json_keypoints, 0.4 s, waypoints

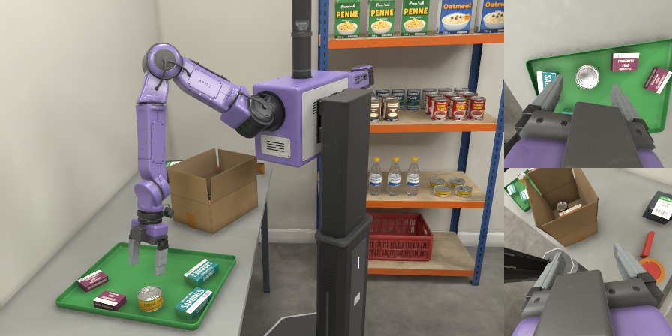R 424 -267 299, 20 71 -67, 96 -26 0, 94. L 188 595 133, -1 26 -97, 100 4 0, 90. Base. Camera -673 1216 777, 57 -74 -35, -80 -60 -4
{"right": {"points": [400.4, -352.4, 379.9, 369.1, -251.9, 299.0, 478.8, -281.9, 299.2]}, "left": {"points": [188.2, 563.3, 249.3, 242.7, 596.7, 133.7, 132.3, 592.5, 133.2]}, "base": [0.0, 0.0, 0.000]}

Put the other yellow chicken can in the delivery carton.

{"right": {"points": [400.9, -352.9, 379.5, 369.6, -252.3, 298.7, 479.2, -282.3, 298.8]}, "left": {"points": [192.1, 562.6, 151.8, 246.5, 596.0, 36.1, 136.1, 591.7, 35.7]}}
